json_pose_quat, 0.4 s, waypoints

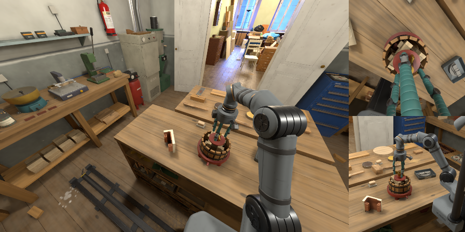R 554 195 201, 0 0 -100, 99 -14 0, 72. Base. Camera 14 209 760, 66 36 -66, 48 -88 0
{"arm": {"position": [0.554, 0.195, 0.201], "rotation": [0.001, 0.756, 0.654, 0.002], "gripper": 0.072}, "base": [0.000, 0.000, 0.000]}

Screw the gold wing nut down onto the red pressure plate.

{"arm": {"position": [0.555, 0.196, 0.201], "gripper": 0.014}}
